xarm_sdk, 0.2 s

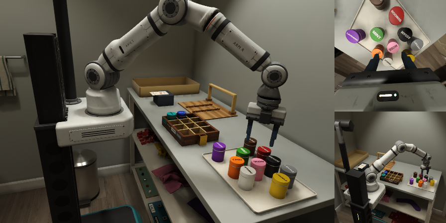R 518 -450 152, 0 0 -100, 71 -70 0, 64. Base. Camera -27 -955 497, 35 87 -36, 93 -36 4
arm.set_servo_cartesian([518.4, -449.5, 152.3, -179.8, -0.1, 45.5])
arm.set_gripper_position(492)
base.move(0.0, 0.0, 0.0)

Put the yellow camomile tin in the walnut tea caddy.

arm.set_servo_cartesian([525.6, -506.6, 139.6, -180.1, 0.1, 45.5])
